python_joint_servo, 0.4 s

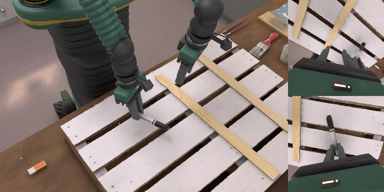R joints -4 45 11 103 -10 22 -11, 543 -77 178, 19 10 -98, 50 -87 0, 15. L joints -11 42 -2 83 8 59 33, 540 95 271, -9 -7 -99, 47 -88 2, 50. Torso joints 716. Camera 1023 -368 1004, -51 33 -79, 51 86 3
right.servo_j([-0.069, 0.778, 0.185, 1.791, -0.170, 0.377, -0.186])
right.gripper.move(0.015)
left.servo_j([-0.193, 0.735, -0.042, 1.455, 0.131, 1.032, 0.577])
left.gripper.move(0.050)
torso.move(0.716)

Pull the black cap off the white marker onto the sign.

right.servo_j([-0.008, 0.658, 0.304, 2.029, -0.231, 0.301, -0.354])
right.gripper.move(0.000)
left.servo_j([-0.245, 0.759, -0.063, 1.526, 0.244, 0.957, 0.837])
